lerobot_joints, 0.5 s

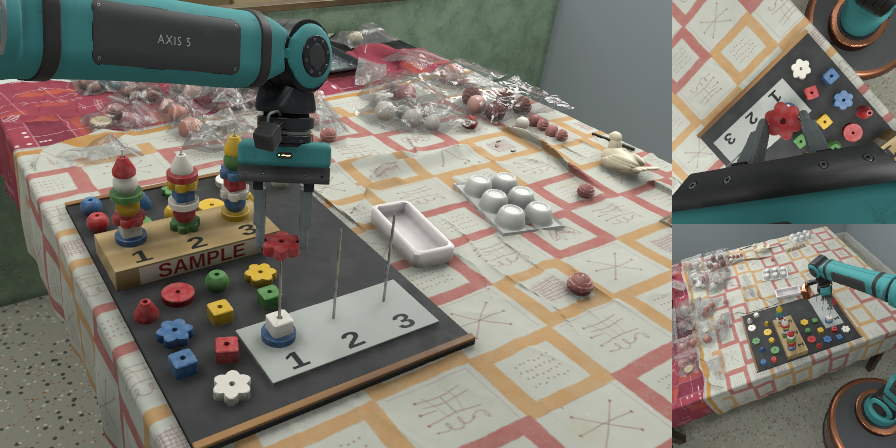R joints -29 -1 106 -14 90 -42, 539 206 174, -10 -33 -94, -96 30 0, 42. Camera 337 -487 636, 31 80 -52, 94 -33 7
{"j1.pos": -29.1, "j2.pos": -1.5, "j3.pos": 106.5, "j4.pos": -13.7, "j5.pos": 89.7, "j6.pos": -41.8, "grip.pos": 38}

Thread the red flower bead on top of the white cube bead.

{"j1.pos": -29.2, "j2.pos": 1.0, "j3.pos": 114.4, "j4.pos": -14.0, "j5.pos": 79.5, "j6.pos": -39.1, "grip.pos": 31}
